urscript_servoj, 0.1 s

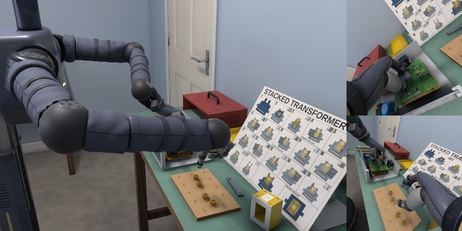R joints 74 73 -88 86 140 -54 -52, 513 -331 952, -13 40 -91, 69 70 20, 36, tips 15 21 124, 24 72 126, 6 72 126, -10 40 66, -22 39 60. L joints 83 9 -104 103 39 -87 106, 500 -50 897, 7 1 -100, -100 -7 -7, 11, tips 15 -33 124, 24 -59 125, 6 -59 125, -11 -42 56, -22 -42 51. Torso joints 706. Base. Camera 244 -1076 1397, 22 90 -37, 97 -24 -2
servoj([1.2990, 1.2821, -1.5419, 1.4940, 2.4476, -0.9390, -0.9075]) # right
rq_move(159) # right
set_thumb([0.015, 0.021, 0.124]) # right
set_index([0.024, 0.072, 0.126]) # right
set_middle([0.006, 0.072, 0.126]) # right
set_ring([-0.010, 0.040, 0.066]) # right
set_little([-0.022, 0.039, 0.060]) # right
servoj([1.4425, 0.1558, -1.8204, 1.7984, 0.6828, -1.5144, 1.8588]) # left
rq_move(227) # left
set_thumb([0.015, -0.033, 0.124]) # left
set_index([0.024, -0.059, 0.125]) # left
set_middle([0.006, -0.059, 0.125]) # left
set_ring([-0.011, -0.042, 0.056]) # left
set_little([-0.022, -0.042, 0.051]) # left
set_torso([0.706])
set_base([0.000, 0.000, 0.0000])

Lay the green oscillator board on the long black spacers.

set_middle([0.006, 0.073, 0.126]) # right
set_little([-0.021, 0.039, 0.060]) # right
servoj([1.4363, 0.1550, -1.8240, 1.7939, 0.6757, -1.5103, 1.8599]) # left
rq_move(255) # left
set_thumb([0.016, -0.053, 0.117]) # left
set_index([0.022, -0.049, 0.121]) # left
set_middle([0.005, -0.049, 0.120]) # left
set_ring([-0.011, -0.043, 0.056]) # left
set_little([-0.021, -0.041, 0.052]) # left
set_base([0.000, 0.000, 0.0002])
